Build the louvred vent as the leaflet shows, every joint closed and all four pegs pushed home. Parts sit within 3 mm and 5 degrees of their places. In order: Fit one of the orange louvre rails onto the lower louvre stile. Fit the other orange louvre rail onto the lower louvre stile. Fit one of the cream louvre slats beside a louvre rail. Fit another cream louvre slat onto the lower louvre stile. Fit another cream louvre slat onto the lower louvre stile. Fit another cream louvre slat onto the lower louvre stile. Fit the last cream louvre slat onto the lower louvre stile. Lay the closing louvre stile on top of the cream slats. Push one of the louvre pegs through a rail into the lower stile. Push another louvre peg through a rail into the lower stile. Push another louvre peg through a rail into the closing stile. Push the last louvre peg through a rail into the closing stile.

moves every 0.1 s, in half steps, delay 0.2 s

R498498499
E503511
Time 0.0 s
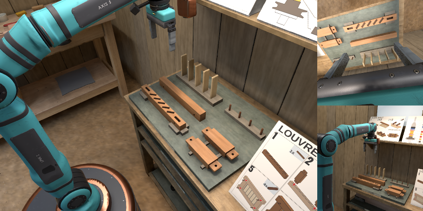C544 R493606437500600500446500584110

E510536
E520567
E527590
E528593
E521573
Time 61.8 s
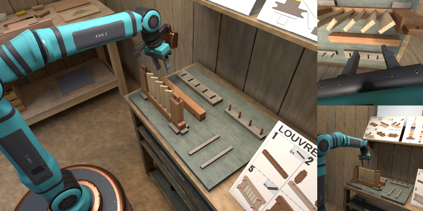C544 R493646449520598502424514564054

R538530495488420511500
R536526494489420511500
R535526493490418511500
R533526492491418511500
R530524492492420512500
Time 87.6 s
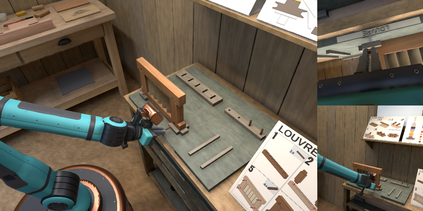C544 R487680396569558544447500585007

hold
hold
hold
R505498503501500498500
R512498507
R519500512
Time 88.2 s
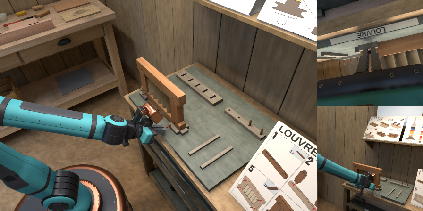C544 R488681398569558544447500585007

R522500514
R524500515
R524498515
R524496515
R525496516
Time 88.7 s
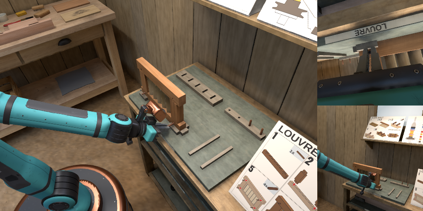C544 R492681401569557544447500585007

R524498515
R517498511
R508498505
hold
hold
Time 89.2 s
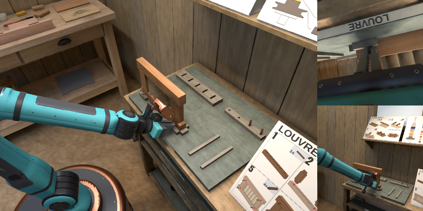C544 R497681404569557544447500585007

R500498500498500499513
hold
hold
hold
R497496498
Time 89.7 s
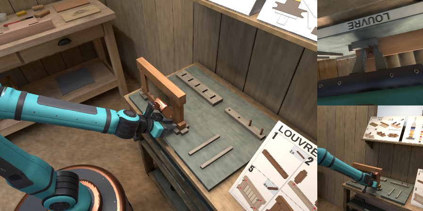C544 R498681404570557544447500585020

R490494494
R484492485502500501500
R480484461502500504500
R486476437502498511500
R511464415499492521500
R543456406492484531500
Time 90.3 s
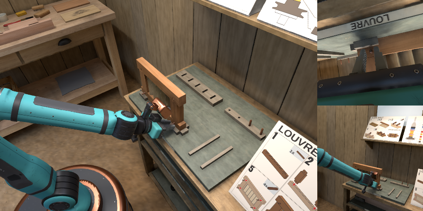C544 R496680402569557544447499585020

R580454418480474542500
R605456436466464545504
R622466464454458545500
R631474484444454539500
R637484506437452534500
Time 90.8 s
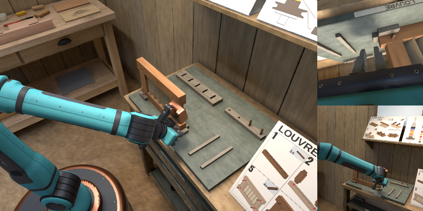C544 R506671385548575546436493576023

R642490519432450530500
R643498529430452528500
R643502536427452525500
R639502543425454522500
R637502546423454520500
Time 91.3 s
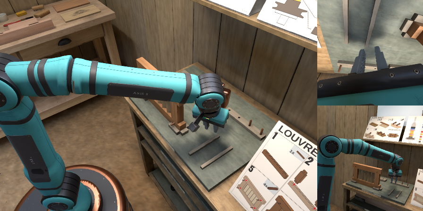C544 R536668385512598515413503549024

R628500546425458522500
R617498543427462521500
R589496534440470517500
R560496525455480513500
R529494513475490506500
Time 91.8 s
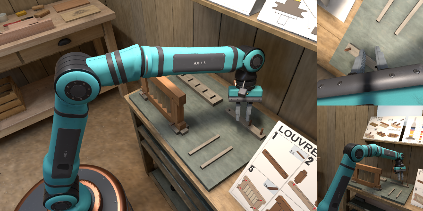C544 R566669395498592461401504515024

hold
R500496500496498500500
hold
R498498500
hold
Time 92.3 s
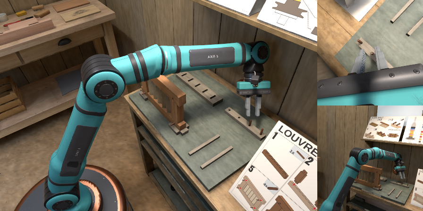C544 R574668398498582443400501505024

hold
R498504500
R498512500
R498526500
R498536502500500502500
R496534502
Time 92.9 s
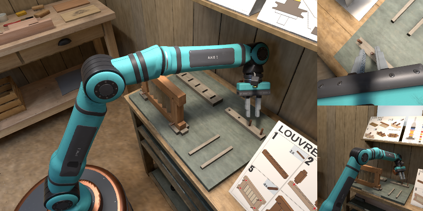C544 R574670398498582443400501505024

R498528502500500502497
R496514500500500500496
R498504500
R498498500500500500497
hold
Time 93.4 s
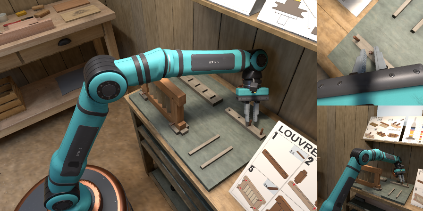C544 R574677398497582443400499505020

R498496500500500500497
hold
R496496500500500498497
hold
R498498502500500500497
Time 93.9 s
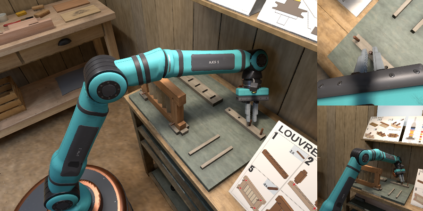C544 R574677398497582443400499505011

hold
hold
R498496500
R496488500
R496478500502500498496
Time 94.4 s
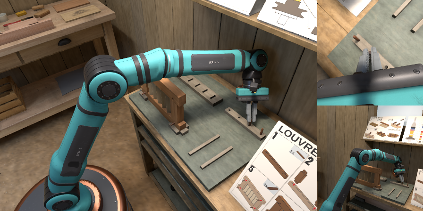C544 R574677398497582443400499505007

R490460502502502496500
R480448507504504492500
R457438518509508480509
R431432528516514467500
R404428539523518454509
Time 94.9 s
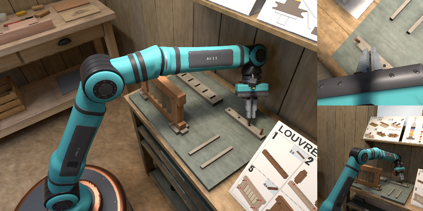C544 R573670399498583444400502506007

R388426549527522449509
R380428552530522450500
R380428554532522452509
R379430553534522453500
R378428552537520456500
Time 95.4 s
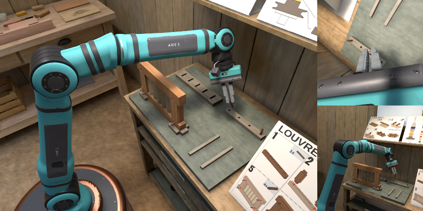C544 R551655408521588458409533524007

R373430550540518458500
R372432546541516460500
R369436544543516461500
R367440543545516462500
R365446542547514466500
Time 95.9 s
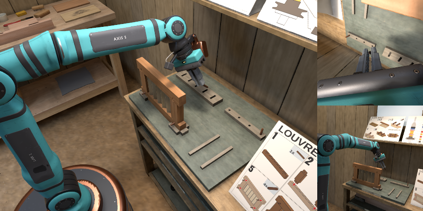C544 R524640419546586478429551549007

R362452540549512468500
R360460539554510471500
R357468537556508475500
R355482538559504479500
R355496540559500484500
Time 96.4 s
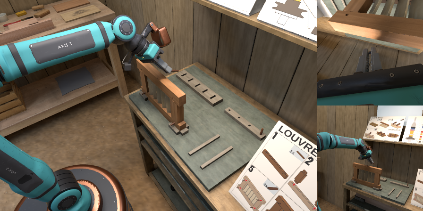C544 R494630428566575502448544573007

R359520545557498491500
R367540550554494495500
R383564556546492500500
R401578559537490504500
R434576555524490507500
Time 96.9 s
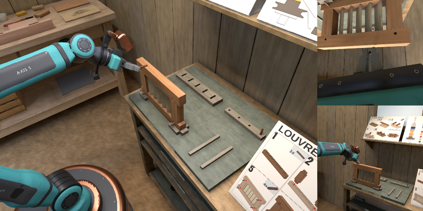C544 R464633438573560531452514586007

R463562548515492506500
R488538532
R502518520
hold
hold
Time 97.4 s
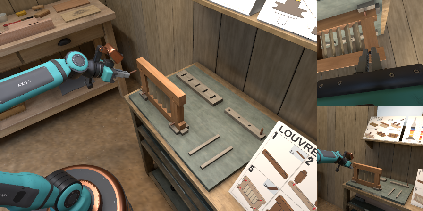C544 R452646448569557544447499585007

R500498500
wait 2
R498492499
R498484499
R498474499
R497470498
R493482496
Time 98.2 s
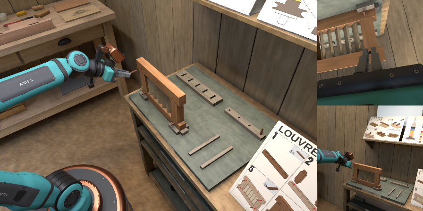C544 R453645449569557544447500585007

R492500495
R492520497
R497526501
R502520504
R507510504
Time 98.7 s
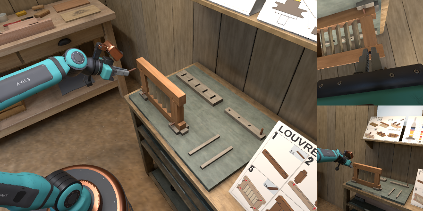C544 R452644448569557544447500585007

hold
hold
R500498500
hold
hold
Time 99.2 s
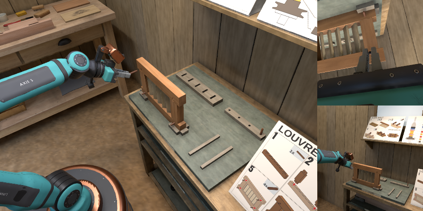C544 R453646449569557544447500585007

hold
R505498503
R513498506501500498500
R521500511
R525500513502498497500
R524498515
R524498515
R525498516
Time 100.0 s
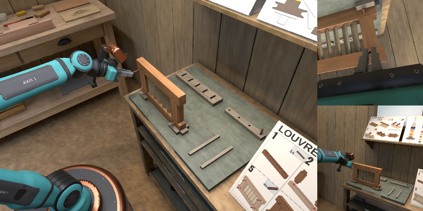C544 R456647450570557544447500584007

R527498517
R524498515
R519498512
hold
hold
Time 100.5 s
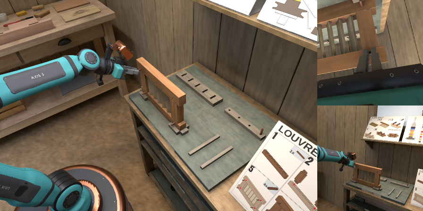C544 R462647454570556545446500584007

hold
hold
R498498499500500500513
hold
hold
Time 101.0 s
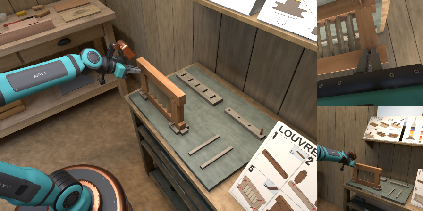C544 R464647455570556545446500584007

hold
R495496497
R488494492
R485484483498502499500
R486468470497504501500
R508446458494508501500
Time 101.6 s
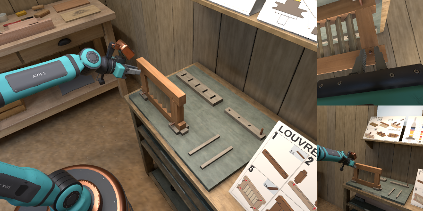C544 R463646454570556545446500584020

R540428447488512504500
R576426441480514506500
R603434440469514510500
R619454438461510513503
R631476439454506518500
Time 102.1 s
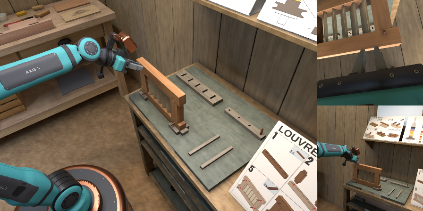C544 R470634444571561535452506588020

R636498438450500521500
R638518440448494525500
R636532440449490527500
R633542439450488529500
R628550438452484531500
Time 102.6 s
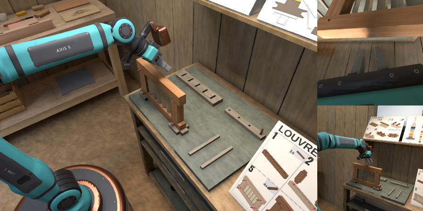C544 R499632431560579510450528582023

R626554438452482532500
R624558435455480533500
R622562432458478534500
R619564431460476536500
R617564431461474538500
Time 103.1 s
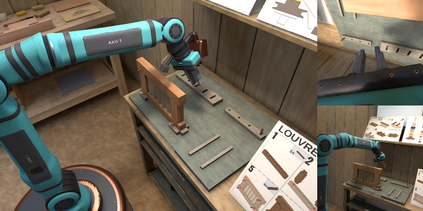C544 R527643418540591486431539561023

R616562429462474540500
R616562429464472541500
R615560427465470541500
R617556428465470541500
R615550430466468542500
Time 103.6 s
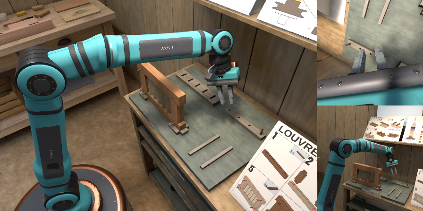C544 R553657403517593466411529535023

R614544433466470541500
R598534444471472535500
R576522458478478528500
R546510475486486518500
R521502488
